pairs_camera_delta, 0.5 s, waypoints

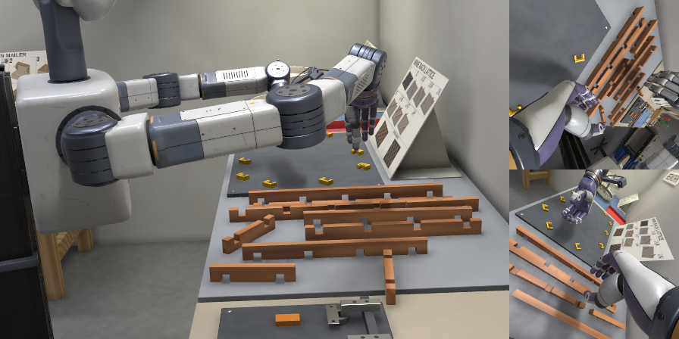R 230 -66 1580, 6 95 30, 2 -30 95, 38, tips 15 20 125, 21 73 125, 4 73 125, -12 74 122, -27 76 110. L 95 -103 1745, -13 33 -94, -40 -88 -25, 42, tips 15 -18 125, 21 -75 126, 4 -75 125, -12 -76 122, -28 -78 109. Base. Camera 598, -6 -95 -30

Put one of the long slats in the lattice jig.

R: position x=+2 y=-1 z=+4 grip=-1 thumb thumb_x=+0 thumb_y=+0 thumb_z=+0 index index_x=+0 index_y=+0 index_z=+0 ring ring_x=+0 ring_y=+0 ring_z=+0 | L: position x=+44 y=-28 z=-7 rotation rx=+11.2 ry=-18.0 rz=+12.8 grip=+1 thumb thumb_x=+0 thumb_y=+0 thumb_z=+0 little little_x=+0 little_y=+0 little_z=+0 | base forward=+0 left=+0 turn_left=+0.0
